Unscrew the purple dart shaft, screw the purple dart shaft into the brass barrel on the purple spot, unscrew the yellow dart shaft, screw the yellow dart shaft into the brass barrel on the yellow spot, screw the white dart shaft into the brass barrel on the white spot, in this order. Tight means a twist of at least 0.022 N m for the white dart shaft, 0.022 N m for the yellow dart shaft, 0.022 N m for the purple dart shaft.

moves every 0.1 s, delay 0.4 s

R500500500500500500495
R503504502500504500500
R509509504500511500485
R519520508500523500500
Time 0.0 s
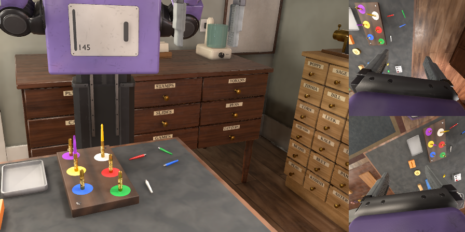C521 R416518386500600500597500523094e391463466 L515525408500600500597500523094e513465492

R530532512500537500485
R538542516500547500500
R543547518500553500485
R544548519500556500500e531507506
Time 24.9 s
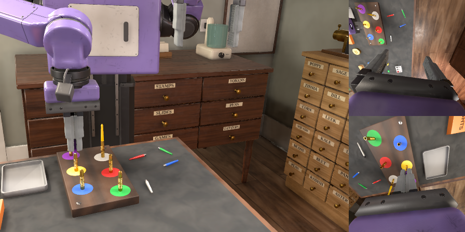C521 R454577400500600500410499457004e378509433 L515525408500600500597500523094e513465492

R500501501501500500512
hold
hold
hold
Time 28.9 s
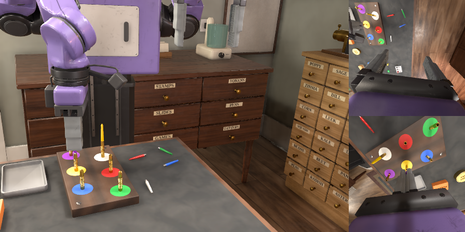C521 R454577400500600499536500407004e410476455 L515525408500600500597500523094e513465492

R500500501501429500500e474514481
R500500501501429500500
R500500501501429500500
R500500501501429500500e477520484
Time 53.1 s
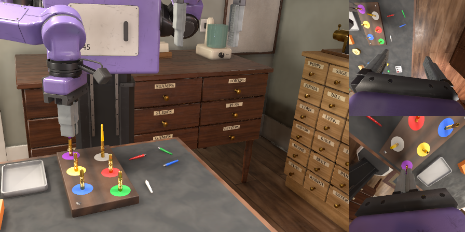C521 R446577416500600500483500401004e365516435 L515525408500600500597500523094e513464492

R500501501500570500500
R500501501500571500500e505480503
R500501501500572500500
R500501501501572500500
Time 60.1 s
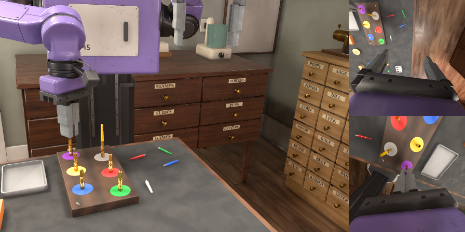C521 R446578416500600500431500428004e365512435 L515525408500600500597500523094e513465492

R500501501500571501500e507481504
R500501501501571500500
R500501501501571500500
R500501501501572500500e510476508
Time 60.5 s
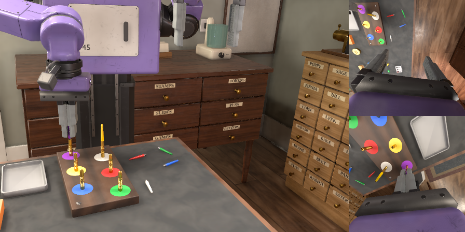C521 R446578416501600499400501509004e367505437 L515525408500600500597500523094e513465492

R500501501501572500500
R500501501501572500500e513477509
R500501501500571500500
R500501501500571501500e516476511
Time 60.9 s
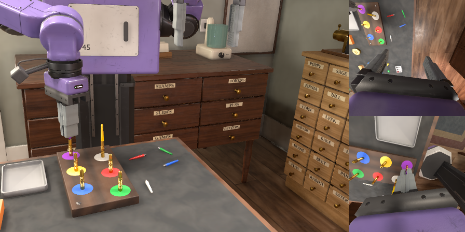C521 R446578416501600500445501583004e370496439 L515525408500600500597500523094e513465492

R500501501501571501500
R500501501501571500500
R500501501500571500500e521476516
R500501501500571500500
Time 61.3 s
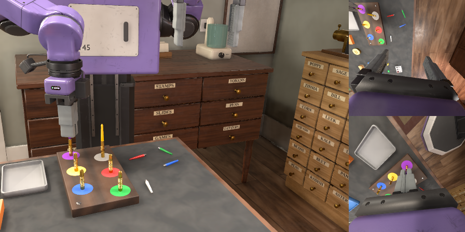C521 R446578416500600499531501595004e375487443 L515525408500600500597500523094e513465492

R500500501501572500500
R500500501501572500500e527479519
R500500501500571500500
R500500501500571501500e529484521
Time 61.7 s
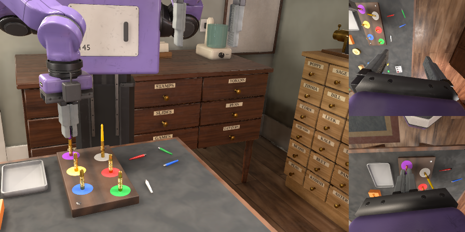C521 R446578416500600499589500546004e380480446 L515525408500600500597500523094e513465492

R500500501500558500500
R500500501500534500500
hold
hold
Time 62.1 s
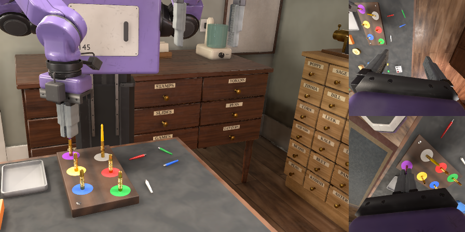C521 R446578416500600500586500449004e392471455 L515525408500600500597500523094e513465492

hold
hold
R500500501500500500512
hold
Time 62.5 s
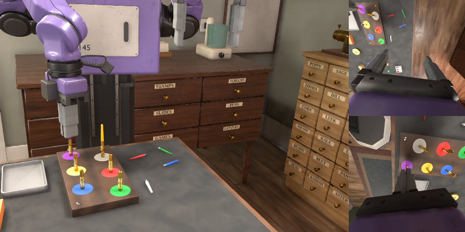C521 R446578416500600500567499425004e396470458 L515525408500600500597500523094e513465492

hold
hold
R501500500500486500500
R501500500500463500500e484509486
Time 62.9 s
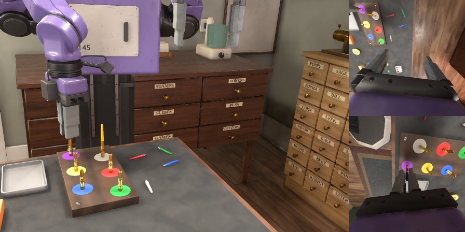C521 R446578416500600500567500426016e396469458 L515525408500600500597500523094e513465492

R500501500500442501500
R499501499500432500500
R499501499500429500500e472520478
R500500500500429500500
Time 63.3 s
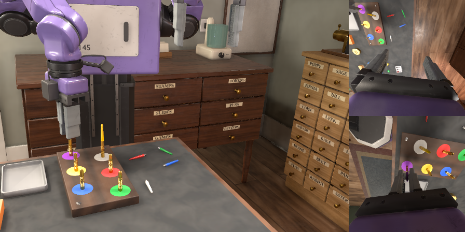C521 R447578417500600500574500432016e396470458 L515525408500600500597500523094e513465492

R500500500500429500500e474524480
R500500500500429500500
R500500500500429500500e478526483
R500500500500429500500
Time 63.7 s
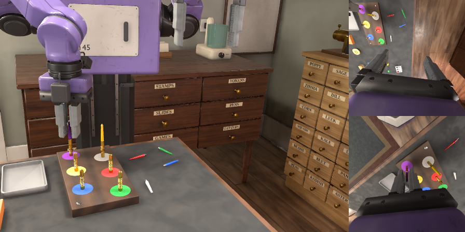C521 R446578416500600500598500521016e384477449 L515525408500600500597500523094e513465492

R500500500500429500500e483527486
R500500500500429500500
R500500500500429500500e486526489
R500500500500429500500
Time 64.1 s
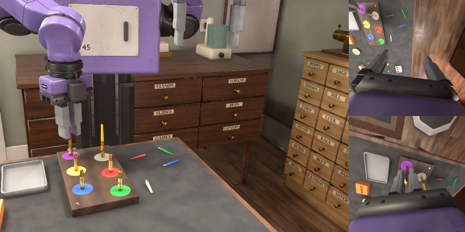C521 R446578416500600500545500589016e376486443 L515525408500600500597500523094e513465492

R500500500500429500500e489525491
R500500500499429500500
R500500501500429500500e492525493
R500501501500429500500
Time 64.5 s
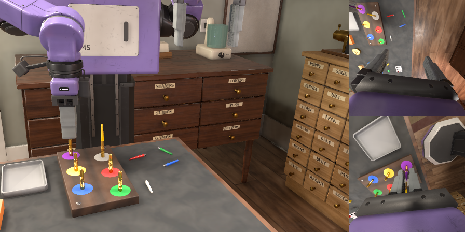C521 R446578416500600500458500591016e371495439 L515525408500600500597500523094e513465492

R500501500500429500500
R500500500500429499500e494521496
R500500500500428499500
R500500500500428500500e496524496
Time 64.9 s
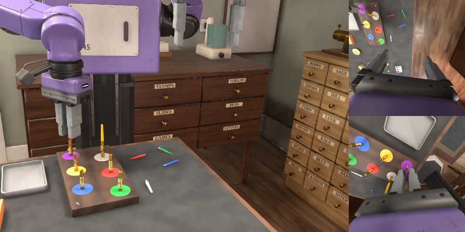C521 R446578416499600500403499524016e367504437 L515525408500600500597500523094e513465492

R500500500500429500500
R500500500500429500500
R500500500500442500484e499518498
R500500501500466500500
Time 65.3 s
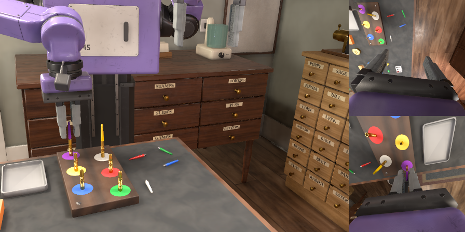C521 R446578416500600500421500439016e365511435 L515525408500600500597500523094e513465492

hold
hold
R500501501500513500500
R500501501500537500500
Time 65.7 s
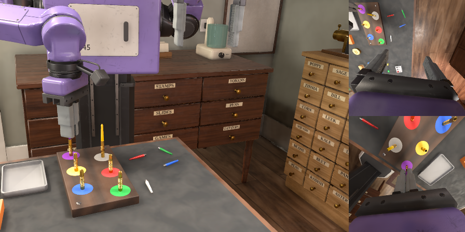C521 R446578416500600500481500402004e365518435 L515525408500600500597500523094e513465492

R500501501500558500500e501482502
R500501501500569500500
R500501501501572500500e503480503
R500501501501572500500
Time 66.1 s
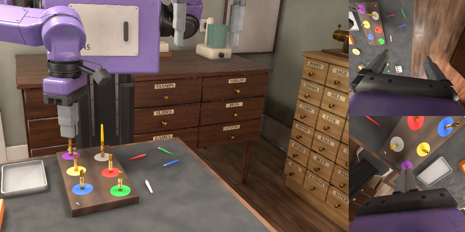C521 R446578416500600500467500405004e365516435 L515525408500600500597500523094e513465492

R500501501501572500500e505482503
R500501501500572500500
R500501501500572500500
R500501501500572500500e508477506
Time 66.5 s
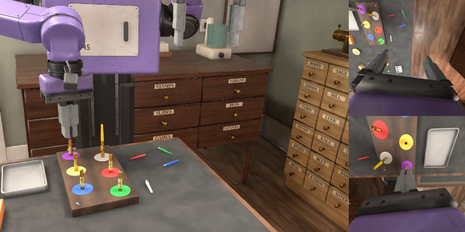C521 R446578416500600500411500454004e365511435 L515525408500600500597500523094e513465492

R500501501501572501500
R500501501501571501500e510479506
R500501501501571500500
R500501501500571500500e512477509
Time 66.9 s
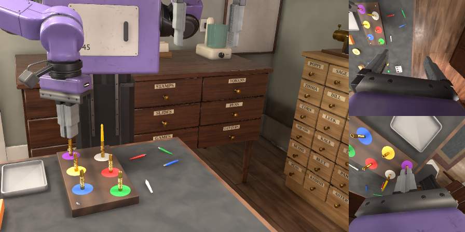C521 R446578416501600499414501551004e368501437 L515525408500600500597500523094e513465492

R500501501500572500500
R500501501501572500500e516476511
R500501501501571500500
R500500501501571500500e519477513
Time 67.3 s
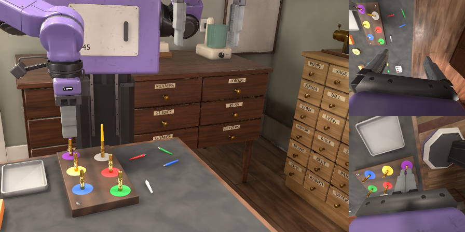C521 R446578416500600500486500599004e372492440 L515525408500600500597500523094e513465492

R500500501500571500500
R500500501500571501500e523477517
R500500501500571500500
R500500501501571500500
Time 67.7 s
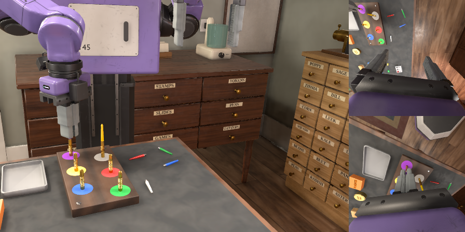C521 R446578416500600500560500580004e376486443 L515525408500600500597500523094e513465492

R500500501500572500500e528481520
R501500501500572500500
R500500501500558500500
R500500501500534500500
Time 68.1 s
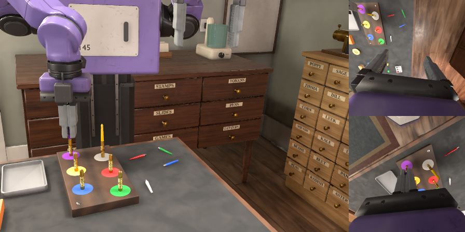C521 R446578416500600500600500491004e387475451 L515525408500600500597500523094e513465492

hold
hold
hold
R500500501500499500512
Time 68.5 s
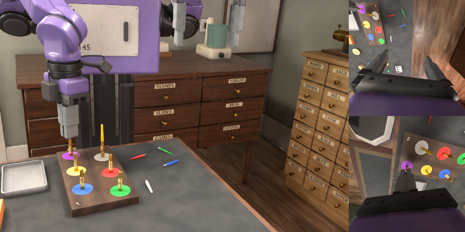C521 R446578416500600500568500427004e395470457 L515525408500600500597500523094e513465492

hold
hold
hold
R500500500500496500500
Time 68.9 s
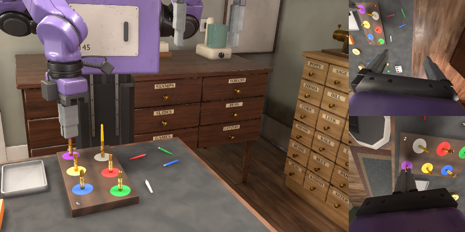C521 R446578416500600500567500425004e396470457 L515525408500600500597500523094e513465492

R500500500500475500500e488506490
R500501500500452500500
R500501500500435500500
R500500499500430500500e472520478
R500500500500429500500
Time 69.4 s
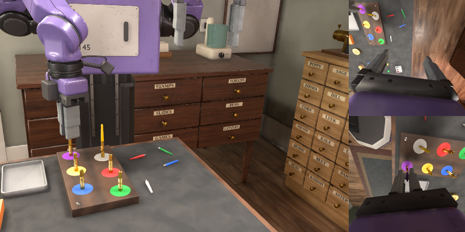C521 R446578416500600500568500427016e396470457 L515525408500600500597500523094e513465492

R500500500500429500500e473525479
R500500500500429500500
R500500500500429500500e478526483
R500500500500429500500
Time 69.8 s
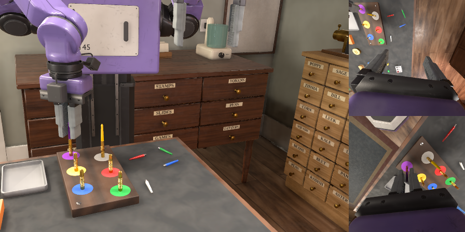C521 R447578417500600500599500487016e387474451 L515525408500600500597500523094e513465492

R500500500500429500500e482526486
R500500500500429500500
R500500500500429500500e486525489
R500500500500429500500
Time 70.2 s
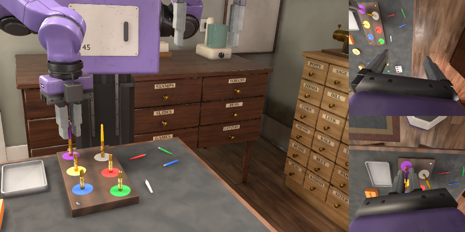C521 R447578416500600500564500577016e376486443 L515525408500600500597500523094e513465492

R500500500499429500500e488526491
R500500500499429500500
R500501500500429500500
R500500500500429500500e492523494
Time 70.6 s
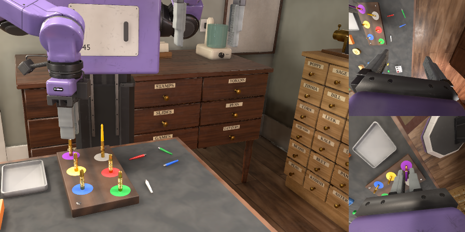C521 R447578416500600500479500598016e371495439 L515525408500600500597500523094e513465492

R500500500500429500500
R500500501500429500500e493524495
R500500500500429500500
R500500500500429500500
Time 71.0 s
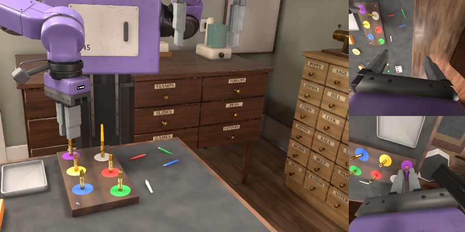C521 R447578416500600500411500545016e368503437 L515525408500600500597500523094e513465492

R500500500500429500500e496522497
R500500500500428500500
R500501500500433500484
R500501500500454500500
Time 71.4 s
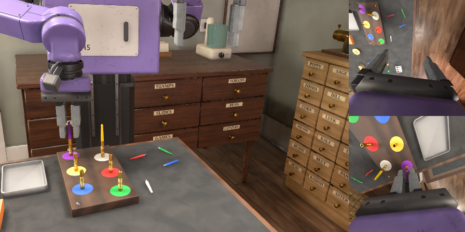C521 R446578416500600500409500458016e366511435 L515525408500600500597500523094e513465492

R500500501500477500500
R500500501
R500500501500503500500
R500500501500525500500e501498500
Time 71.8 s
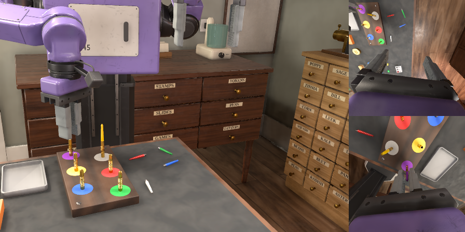C521 R446578416500600500464500407011e365516435 L515525408500600500597500523094e513465492

R500500501500549500500
R500501501501566500500
R500501501501571500500e504481502
R500501501500572500500
